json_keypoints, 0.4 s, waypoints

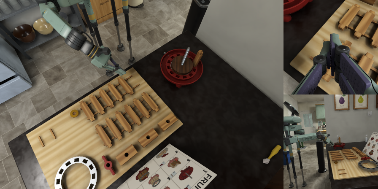R 719 -214 894, 61 49 -63, 63 -78 0, 0. Base. Camera 1126 -355 1551, -34 22 -91, 53 85 0
{"arm": {"points": [646.3, -273.3, 969.6, 712.8, -206.7, 894.4, 725.4, -222.3, 894.4]}, "base": [0.0, 0.0, 0.000]}

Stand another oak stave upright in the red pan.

{"arm": {"points": [579.2, -250.6, 904.3, 675.6, -199.6, 848.0, 688.2, -249.0, 848.1]}, "base": [0.0, -0.2, 0.000]}
